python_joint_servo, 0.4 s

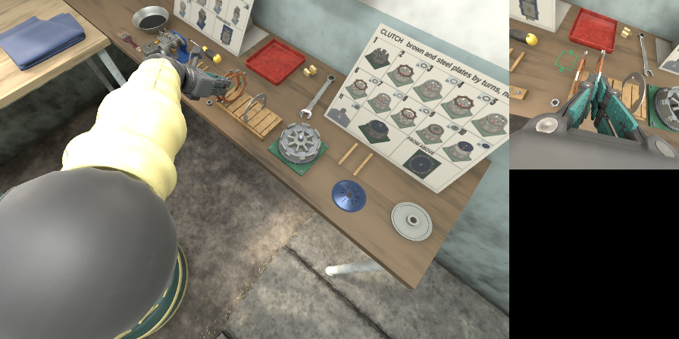R joints 136 20 49 113 72 49 96, 792 17 130, 71 6 -70, 9 -100 0, 3. Torso joints 430. Base. Camera 507 -465 691, 27 33 -91, 74 -67 -2
arm.servo_j([2.380, 0.347, 0.852, 1.976, 1.251, 0.855, 1.672])
arm.gripper.move(0.003)
torso.move(0.430)
base.move(0.000, 0.000, 0.000)

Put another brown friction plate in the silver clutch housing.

arm.servo_j([2.518, 0.321, 0.882, 1.976, 1.422, 0.941, 1.446])
arm.gripper.move(0.000)
